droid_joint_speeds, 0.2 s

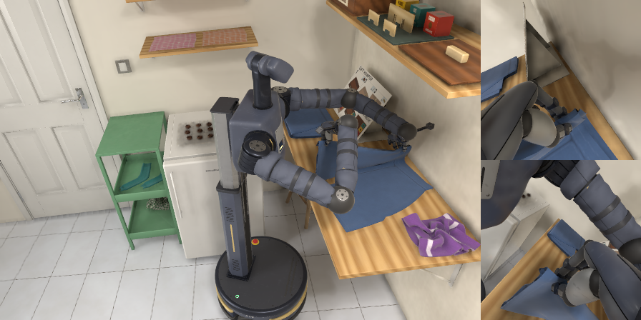R joints 74 17 -65 116 104 -69 -24, 297 100 229, -11 19 -98, -47 86 22, 0, tips 14 36 124, 22 48 125, 4 48 126, -12 47 122, -27 88 109. L joints 85 24 -93 67 54 -115 153, 640 288 113, 23 19 -95, 35 -93 -10, 2, tips 16 -34 124, 22 -50 126, 6 -51 126, -12 -47 121, -28 -88 109. Torso joints 740. Base. Camera 368 -1224 1103, -27 76 -59, 96 28 -7

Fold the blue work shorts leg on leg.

[0.01, -0.09, -0.02, -0.07, 0.02, -0.02, -0.05, 1.00, 0.000, 0.000, 0.000, 0.000, 0.000, 0.000, 0.000, 0.000, 0.000, 0.000, 0.000, 0.000, 0.000, 0.000, 0.000, -0.02, 0.16, 0.03, 0.13, -0.01, -0.03, 0.04, 1.00, 0.000, 0.000, 0.000, 0.000, 0.000, 0.000, 0.000, 0.000, 0.000, 0.000, 0.000, 0.000, 0.000, 0.000, 0.000, 0.000, 0.000, 0.000, -0.05]
